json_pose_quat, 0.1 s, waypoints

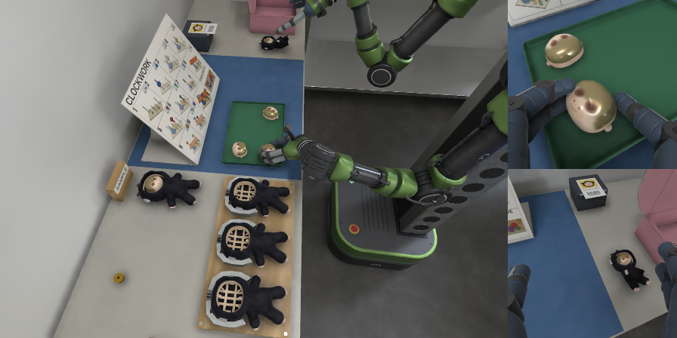R 571 -315 219, 77 -29 -57, -27 -96 13, 126, tips 0 -75 146, 12 74 147, -12 74 147. L 583 131 26, 78 -29 -56, -44 -89 -15, 41, tips 0 30 145, 12 -25 145, -12 -32 147. Camera 544 691 775, 9 -53 -84, -99 -14 -1
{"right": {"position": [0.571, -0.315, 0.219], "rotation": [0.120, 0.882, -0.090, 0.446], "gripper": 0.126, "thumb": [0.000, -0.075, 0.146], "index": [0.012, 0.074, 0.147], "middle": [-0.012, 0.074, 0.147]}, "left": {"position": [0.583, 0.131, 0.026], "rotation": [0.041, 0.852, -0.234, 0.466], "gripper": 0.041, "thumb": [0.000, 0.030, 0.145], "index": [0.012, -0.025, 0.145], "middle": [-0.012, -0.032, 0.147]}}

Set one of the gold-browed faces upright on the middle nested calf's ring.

{"right": {"rotation": [0.120, 0.882, -0.089, 0.446]}, "left": {"position": [0.583, 0.131, 0.057], "rotation": [0.040, 0.852, -0.235, 0.467], "gripper": 0.027, "thumb": [0.000, 0.022, 0.144], "index": [0.012, -0.023, 0.145], "middle": [-0.012, -0.021, 0.145]}}
